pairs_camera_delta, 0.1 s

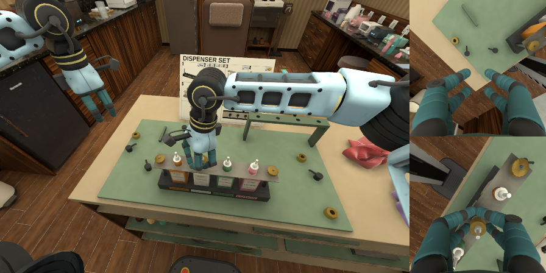R -23 70 448, -14 72 68, -47 -65 59, 0, tips 18 -9 126, 19 3 125, -19 21 131, -19 -21 131. L -291 -71 452, -1 67 74, 67 55 -49, 23, tips 19 19 131, 19 -20 131, -19 -20 131, -19 20 131. Base. Camera 548, 0 -67 -74

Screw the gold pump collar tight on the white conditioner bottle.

R: position x=-2 y=-7 z=+7 rotation rx=-0.1 ry=+22.7 rz=+25.3 thumb thumb_x=+0 thumb_y=+5 thumb_z=-2 index index_x=+0 index_y=-6 index_z=-3 middle middle_x=+0 middle_y=-26 middle_z=-12 ring ring_x=+0 ring_y=+26 ring_z=-12 | L: position x=+0 y=+0 z=+0 thumb thumb_x=+0 thumb_y=+0 thumb_z=+0 index index_x=+0 index_y=+0 index_z=+0 middle middle_x=+0 middle_y=-1 middle_z=+0 ring ring_x=+0 ring_y=+0 ring_z=+0 | base forward=+0 left=+0 turn_left=+0.0
